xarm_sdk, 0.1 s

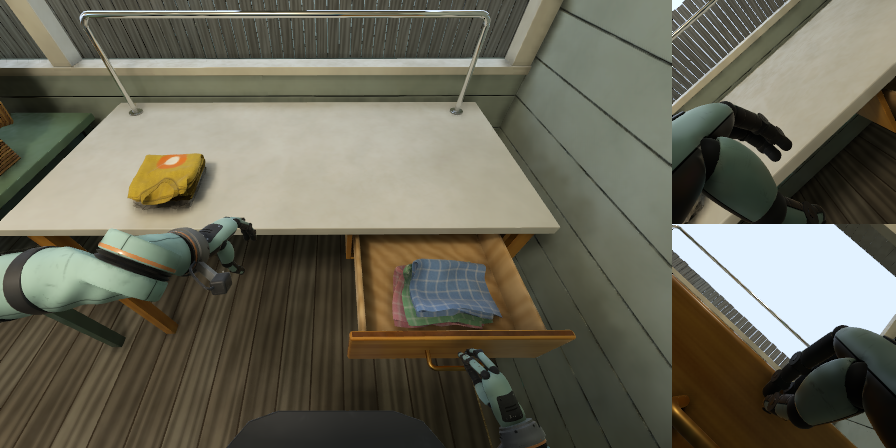R 279 -252 787, 79 21 -57, 55 15 82, 0, tips 12 36 104, 18 44 105, 3 41 105. L 415 164 952, 15 -19 -97, -98 11 -18, 52, tips 13 -7 105, 18 -72 105, 3 -72 105. Base. Head 0 43. Camera 138 0 1364, 64 0 -77, 0 -100 0
right.set_servo_cartesian([278.7, -251.6, 786.7, 124.7, 0.0, 105.1])
right.set_gripper_position(0)
right.move_thumb(12.5, 35.9, 103.8)
right.move_index(18.3, 43.5, 105.1)
right.move_middle(3.0, 41.2, 104.8)
left.set_servo_cartesian([415.2, 163.9, 951.5, -169.7, -9.9, -98.5])
left.set_gripper_position(549)
left.move_thumb(12.5, -7.0, 104.6)
left.move_index(17.9, -71.6, 105.4)
left.move_middle(3.1, -71.7, 105.3)
base.move(0.0, 0.0, 0.0)
head.move(0.0, 43.1)

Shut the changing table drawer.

right.set_servo_cartesian([279.4, -251.4, 776.3, 124.9, 0.0, 105.0])
right.move_thumb(13.2, 39.1, 102.7)
right.move_index(17.7, 41.7, 104.3)
right.move_middle(3.3, 40.2, 104.1)
left.set_servo_cartesian([414.9, 164.0, 951.7, -169.7, -9.8, -98.5])
left.move_thumb(12.6, -6.8, 104.6)
left.move_index(17.9, -71.3, 105.4)
left.move_middle(3.1, -71.6, 105.4)
base.move(0.1, -0.1, 0.0)
head.move(-0.1, 43.1)
